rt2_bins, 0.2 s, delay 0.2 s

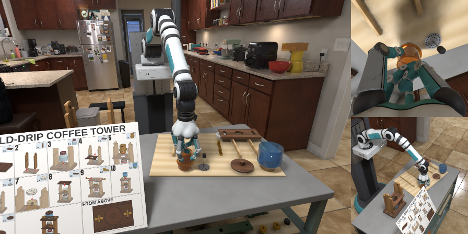R 721 41 73, 0 0 -100, 100 -2 0, 51, tips 0 -33 146, -19 7 93, 20 27 147, -20 28 147, 10 3 128. Base. Camera 1380 -133 502, -91 19 -37, 21 98 -2

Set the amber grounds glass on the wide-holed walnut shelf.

0 128 128 130 128 128 128 198 128 128 128 128 128 128 128 128 128 128 128 128 128 128 128 128 128 128
